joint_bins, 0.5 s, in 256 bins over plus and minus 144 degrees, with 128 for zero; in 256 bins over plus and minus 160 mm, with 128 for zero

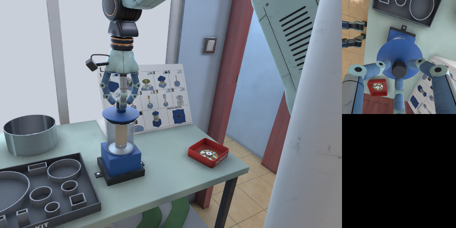R joints -20 24 87 -2 64 31, 499 175 247, 0 0 -100, 98 -19 0, 37, tips 0 -26 147, 22 13 146, -23 14 147. Torso joints 309. Camera -107 358 503, 79 -46 -41, -46 -88 10

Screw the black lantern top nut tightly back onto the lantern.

128 128 128 128 128 70 65 128 128 128 128 128 128 128 128 128 128
